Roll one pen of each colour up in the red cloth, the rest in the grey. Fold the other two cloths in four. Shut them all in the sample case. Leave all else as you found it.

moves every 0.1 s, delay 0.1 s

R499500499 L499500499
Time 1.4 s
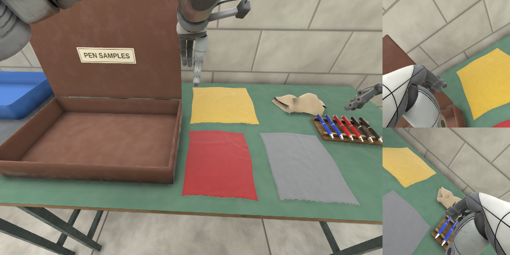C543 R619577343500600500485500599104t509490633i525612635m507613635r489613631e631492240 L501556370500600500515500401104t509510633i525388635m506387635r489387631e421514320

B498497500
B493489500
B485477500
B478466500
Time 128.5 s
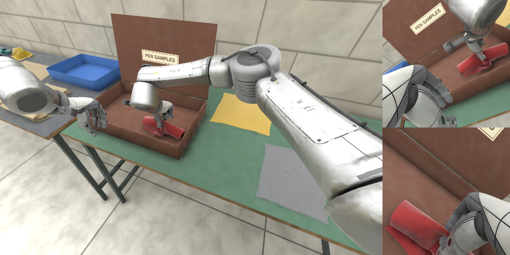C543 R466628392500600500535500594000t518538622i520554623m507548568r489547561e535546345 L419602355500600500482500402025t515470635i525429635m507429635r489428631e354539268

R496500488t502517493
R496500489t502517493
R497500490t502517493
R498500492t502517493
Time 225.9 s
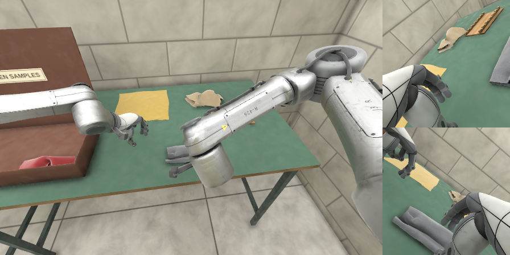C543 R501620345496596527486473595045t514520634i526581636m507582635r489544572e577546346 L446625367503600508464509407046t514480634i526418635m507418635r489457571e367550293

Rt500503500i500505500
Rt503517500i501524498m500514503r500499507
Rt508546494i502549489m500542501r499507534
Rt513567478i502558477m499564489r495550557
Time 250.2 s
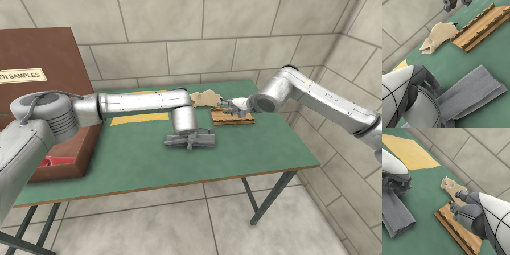C543 R540616381499600505460495591040t530604601i529655605m505666610r480656605e626579314 L497638376500600500501500400023t515476622i517422623m507453580r489457571e417565325

Lt498506503i500502500
Lt500499499i501508498m500500499r500500498
Lt500494498i501512497m500500496r500500497
Lt501492497r500500497
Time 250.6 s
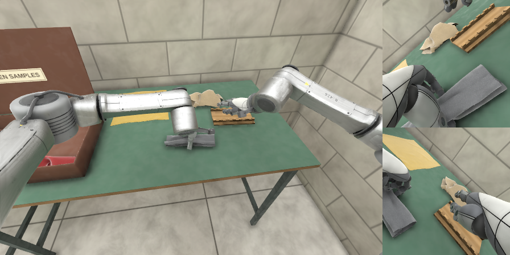C543 R540616381499600505460495592040t530604601i529655605m505666610r480656605e626579314 L497638376500600500501500400023t515478624i517425623m507453580r489457571e416565325

Lt500492498i501509498m500500497r500500497
Lt500492498m500500497r500500497
L500503499t500492499i501508498m500500497r500500497
Lt500492499m500500497r500500497
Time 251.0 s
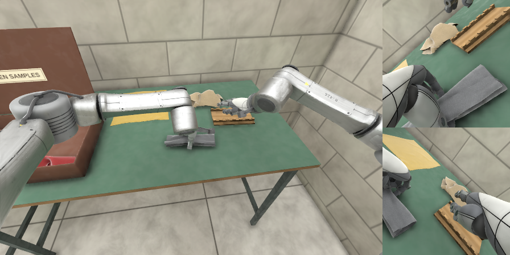C543 R540616381499600505460495591040t530604601i529655605m505666610r480656605e626579314 L497638376500600500501500400020t515477622i518429623m507453575r489456567e416565325

L499504498t500493499m500500497r500499497
Lt500493499m500500497r500499497
L500505499t500493499i501507498m500500497
Lt500493499m500499497r500499498
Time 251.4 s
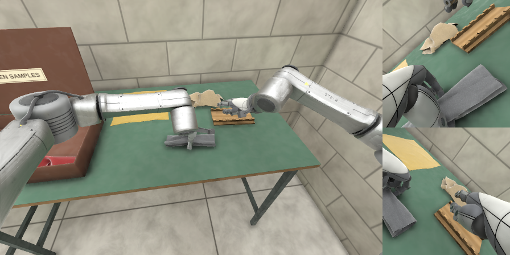C543 R540616381499600505460495591040t530604601i529655605m505666610r480656605e626579314 L497638376500600500501500400021t515478622i518429623m507453571r489456563e416565325

Lt500492499
Li501508498r500499499
Lt500491498r499499499
Lt501491498
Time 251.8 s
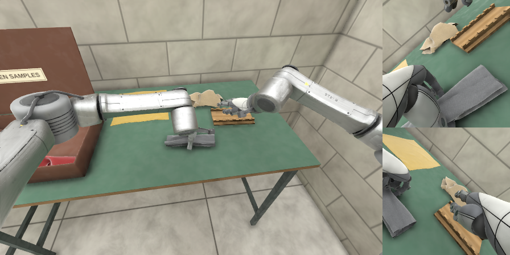C543 R540616381499600505460495591040t530604601i529655605m505666610r480656605e626579315 L497638377500600500501500400022t515479622i518429623m507452568r489455561e417565325

Lt501491498
Lt500491499
Lt500491499
Lt500491499
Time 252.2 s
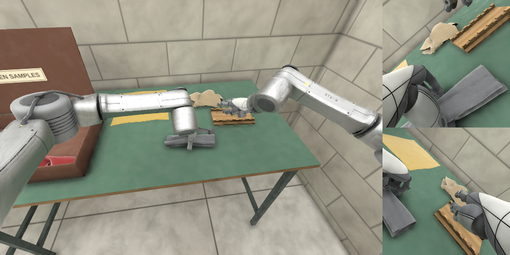C543 R540616381499600505460495591040t530604601i529655605m505666610r480656605e626579315 L497638377500600500501500400022t515479622i518429623m507452568r488454560e417565325

Lt501491498
Lt501491498
Lt501491499
Lt500491499
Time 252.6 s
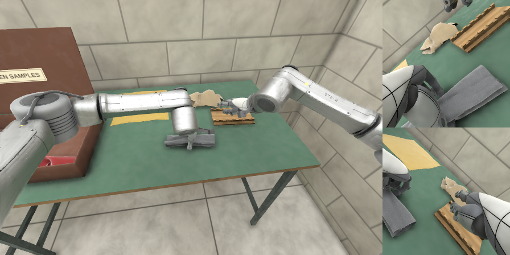C543 R540616381499600505460495591040t530604601i529655605m505666610r480656605e626579315 L497638377500600500501500400022t515478622i518429623m507452568r488454560e417565325

Lt500491499
Lt501491498
Lt501491498
L499503498t501491498
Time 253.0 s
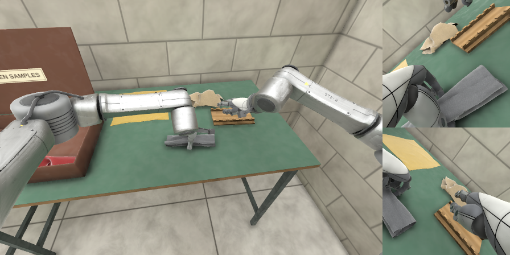C543 R540616381499600505460495591040t530604601i529655605m505666610r480656605e626579315 L497638377500600500501500400022t515479622i518429623m507452568r488454560e417565325

L499502498t500491499
Lt500491499
L500502499t500491499
Lt500491499
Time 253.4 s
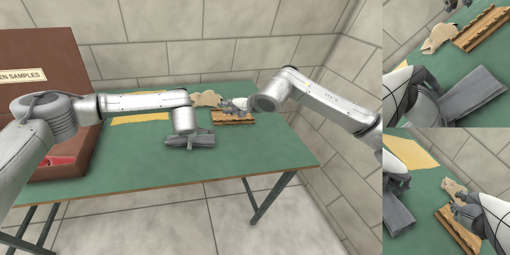C543 R540616381499600505460495591040t530604601i529655605m505666610r480656605e626579314 L497638376500600500501500400021t515478622i518429623m507452568r488454560e416565325

Lt500491499
Lt500491499
Lt500491499
Lt500492499
Lt500492499
Lt500492499
Lt500492499
Lt501490498i502509497
L499502499t501484497i502514495
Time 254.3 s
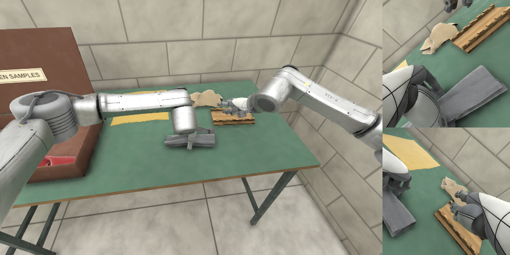C543 R540616381499600505460495591040t530604601i529655605m505666610r480656605e626579314 L497638376500600500501500400021t515478622i518429623m507452568r488454560e417565325

L499501499t501484496i502515494
Lt501484496
L500501499t501484496i503515494
L500501499t501484497
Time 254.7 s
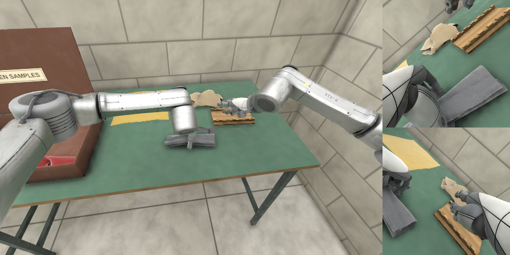C543 R540616381499600505460495591040t530604601i529655605m505666610r480656605e626579315 L497637376500600500501500400019t515476621i518431622m507452568r488454560e416565325

L499501499t501485498i502513495
L499500499t501484497i502514494
L500500499t501484497i502515494
L500500499t501484496
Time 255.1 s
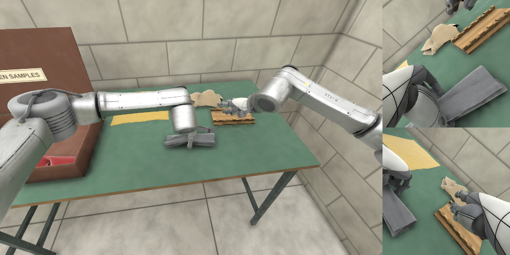C543 R540616381499600505460495592040t530604601i529655605m505666610r480656605e626579314 L497636376500600500501500400017t516474622i518432623m507452568r488454560e416564325

Lt501487497i502512495
L499501499t500489498i501509498
Lt500489498i501510497
Lt501488497i502511496
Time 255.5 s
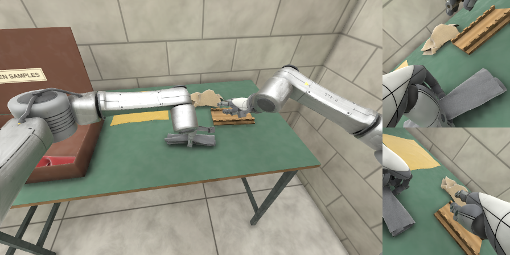C543 R540616381499600505460495592040t530604601i529655605m505666610r480656605e626579314 L497636376500600500501500400005t517467620i519439621m507452568r488454560e416564325

L500500499t501487496i503513494
L500500499t501487496
Lt501487497
Lt501487497
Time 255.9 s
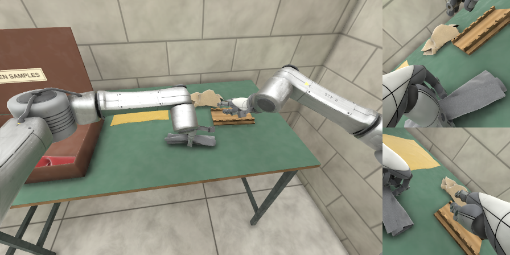C543 R540616381499600505460495591040t530604601i529655605m505666610r480656605e626579314 L497636376500600500501500400004t517466621i522439622m507452568r488454560e416564325

Lt501487496
Lt501487496i499514493
Lt501486496
Lt501487496
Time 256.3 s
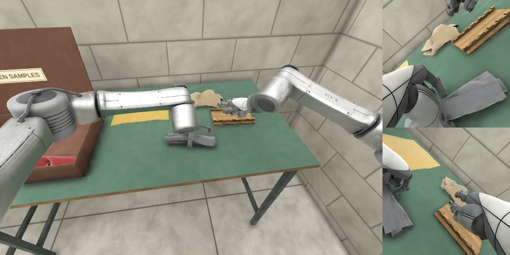C543 R540616381499600505460495592040t530604601i529655605m505666610r480656605e626579314 L497636376500600500501500400004t517466621i521439623m507452568r488454560e416564325

Lt501486496
Lt501486496
Lt501486496
L499500499t501486496
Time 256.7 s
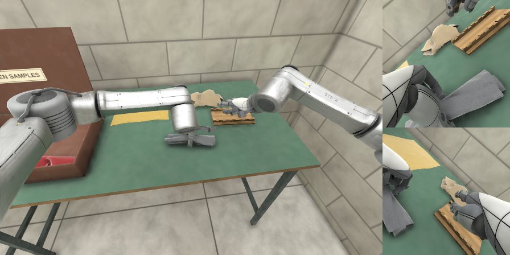C543 R540616381499600505460495591040t530604601i529655605m505666610r480656605e626579314 L497636376500600500501500400004t517466621i519439623m507452568r488454560e416564325

L499499499t501486496
L500498499t501486496
L500497499t501486496
L500496499t501486496
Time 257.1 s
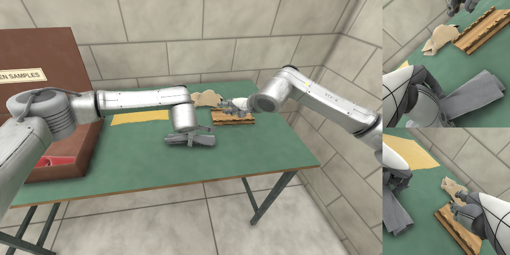C543 R540616381499600505460495591040t530604601i529655605m505666610r480656605e626579314 L497635376500600500501500400004t517466621i519439623m507452568r488454560e416563325

L499494499t501486496
L500493499t501486496
L500492499t501486495
L500491499t501486495
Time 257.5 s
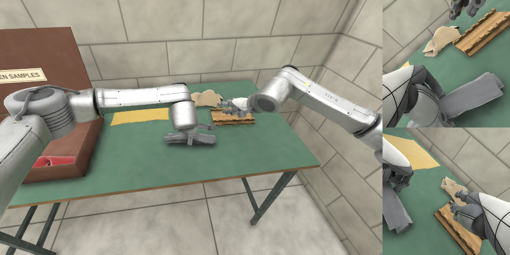C543 R540616381499600505460495591040t530604601i529655605m505666610r480656605e626579314 L497633376500600500501500400004t517466622i519439623m507452568r488454560e416562325

L499491499t501486495
L499491499t501486496
L499492499t501486496
L499495499t501486496
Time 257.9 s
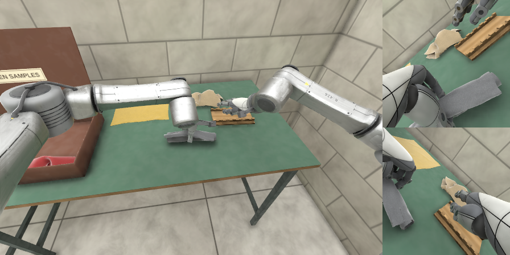C543 R540616381499600505460495591040t530604601i529655605m505666610r480656605e626579314 L497629376500600500501500400004t517466621i519439623m507452568r488454560e415560325

Lt501486496
Lt501486496
Lt501486495
L499499500t501486495
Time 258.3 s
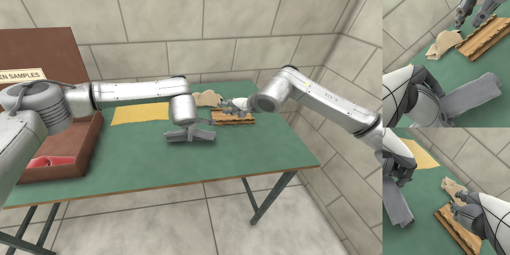C543 R540616381499600505460495592040t530604601i529655605m505666610r480656605e626579314 L497628376500600500501500400004t517466622i519439623m507452568r488454560e415559325

L494492500t501486495
L488485501t501486496
L481477502t501486496
L477474502500499500500t501486496
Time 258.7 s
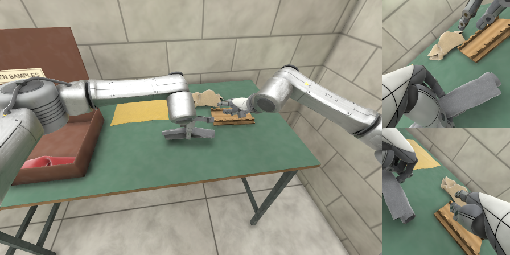C543 R540616381499600505460495591040t530604601i529655605m505666610r480656605e626579314 L495625376500600500501500400004t517466621i519439623m507452568r488454560e413557325

L472475502t501486496
L469479502t501486495
L465484502501499500500t501486495
L463489501t501486495
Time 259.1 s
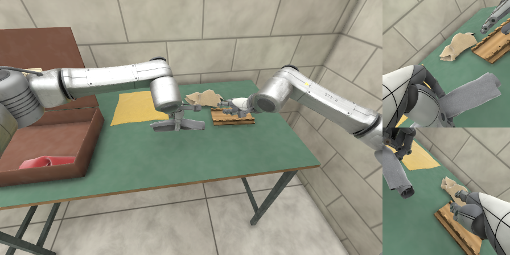C543 R540616381499600505460495591040t530604601i529655605m505666610r480656605e626579314 L484615377500600500502500400004t517466621i519439623m507452568r488454560e403550321

L462493501501498500500t501486496
L462494501502498500500t501486496
L462495501t501486496
L462494501501499501500t501486496
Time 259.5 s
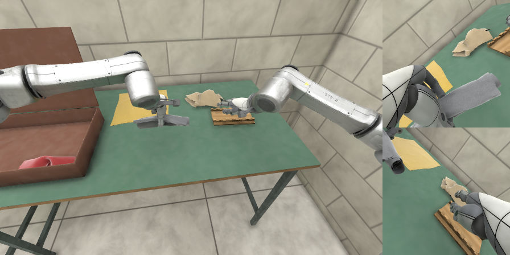C543 R540616381499600505460495591040t530604601i529655605m505666610r480656605e626579314 L468611378500600503504503400004t517466621i519439623m507452568r488454560e391547314

L462494501502498500500t501486496
L462494501502498500500t501486495
L462495501502498500500t501486495
L462495501t501486495
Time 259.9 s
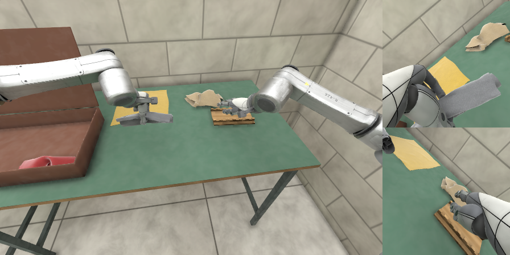C543 R540616381499600505460495591040t530604601i529655605m505666610r480656605e626579314 L452608379500600505506505400004t517466621i519439623m507452568r488454560e379545305

L462495501501498501500t501486496i503515492
L462495501502498500500t501486496
L462495501502498500500t501486496
L462496502t501486496
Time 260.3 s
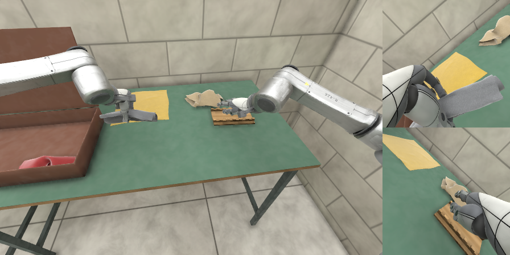C543 R540616381499600505460495591040t530604601i529655605m505666610r480656605e626579314 L436606379499600508509508401004t517466621i522439623m507452568r488454560e370543296

L462498502501499500500t501486496
L462500502501499500500t501486496
L462500503502499501500t501486495
L462500503502498500500t501486495
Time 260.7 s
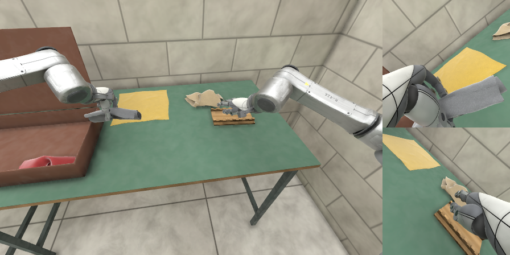C543 R540616381499600505460495591040t530604601i529655605m505666610r480656605e627579314 L419605380499600509510509401004t517466622i522439623m507452568r488454560e364542287

L462499503t501486495
L462499503501499500500t501486496
L462500502501499501500t501486496
L462500502502499501500t501486496
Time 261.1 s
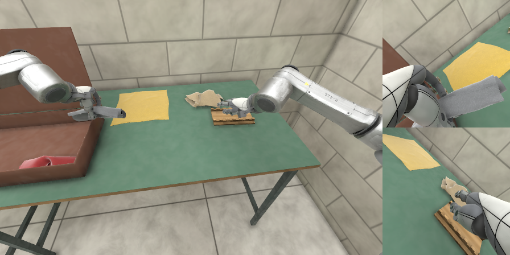C543 R540616381499600505460495591040t530604601i529655605m505666610r480656605e627579314 L403605381499599511512511401004t517466621i522439623m507452568r488454560e359542279

L462500503502499500500t501486496
L462501503t501486495
L462502503501498500500t501486495
L463504503502498500500t501486495
